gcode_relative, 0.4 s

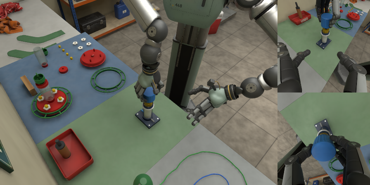R 557 -14 193, -2 0 -100, 72 -69 -2, 51, tips 0 -35 144, 23 25 146, 0 33 147, -23 24 146. L 521 167 206, 19 -80 -58, -97 -24 1, 75, tips 0 47 145, 23 -100 131, 0 -45 147, -23 -100 131. Base. Camera 1077 196 862, -58 -29 -76, -45 89 0

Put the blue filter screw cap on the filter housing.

T1 G91 G1 X0.6 Y0.6 Z0.3 A0.2 B-0.2 C0.7 S35.7
T2 G91 G1 X0.0 Y-0.4 Z0.1 A0.0 B0.0 C0.0 S76.2
